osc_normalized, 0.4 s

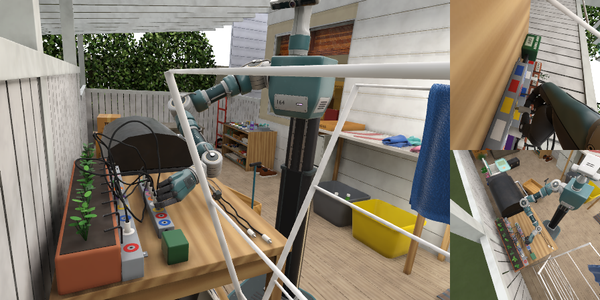R 593 -143 53, 62 -64 -46, 74 67 7, 1, tips 15 36 105, 18 58 108, 6 45 62, -10 43 55, -22 42 51. Base. Camera 1053 484 421, -76 -61 -25, -64 77 6

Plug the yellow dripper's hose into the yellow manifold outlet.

[-0.008, -0.004, -0.032, 0.102, -0.113, -0.090, 1.00, 0.014, 0.067, -0.068, 0.019, -0.057, -0.065, 0.000, 0.000, 0.007, 0.002, 0.001, 0.006, 0.000, 0.000, 0.000, 0.000, 0.000, 0.000]
